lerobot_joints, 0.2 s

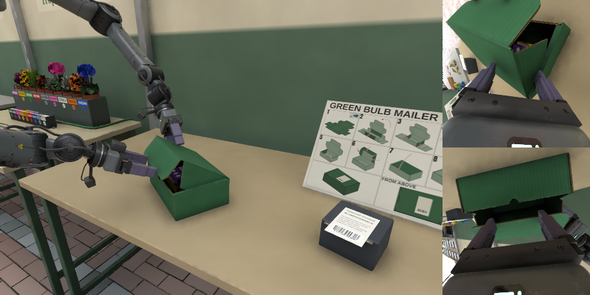R joints -5 20 -68 89 49 -17 21, 378 -49 126, 87 17 -45, -19 98 0, 90. L joints 62 32 -116 76 -12 11 144, 482 70 126, 13 -65 -75, -14 73 -66, 84. Torso joints 656. Base. Camera 374 -795 458, 28 89 -37, 95 -31 -3
{"right_j1.pos": -4.6, "right_j2.pos": 20.5, "right_j3.pos": -67.6, "right_j4.pos": 88.7, "right_j5.pos": 49.5, "right_j6.pos": -16.6, "right_j7.pos": 21.1, "right_grip.pos": 95, "left_j1.pos": 62.4, "left_j2.pos": 31.5, "left_j3.pos": -115.8, "left_j4.pos": 75.9, "left_j5.pos": -11.6, "left_j6.pos": 10.9, "left_j7.pos": 144.5, "left_grip.pos": 89, "t1.pos": 655.8, "forward.pos": 0.0, "left.pos": 0.0, "turn_left.pos": 0.0}

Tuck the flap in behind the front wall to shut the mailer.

{"right_j1.pos": -3.0, "right_j2.pos": 18.7, "right_j3.pos": -66.5, "right_j4.pos": 85.8, "right_j5.pos": 48.2, "right_j6.pos": -16.2, "right_j7.pos": 22.2, "right_grip.pos": 95, "left_j1.pos": 61.9, "left_j2.pos": 31.3, "left_j3.pos": -115.9, "left_j4.pos": 75.4, "left_j5.pos": -11.2, "left_j6.pos": 11.2, "left_j7.pos": 144.1, "left_grip.pos": 89, "t1.pos": 655.6, "forward.pos": 0.0, "left.pos": 0.0, "turn_left.pos": 0.0}
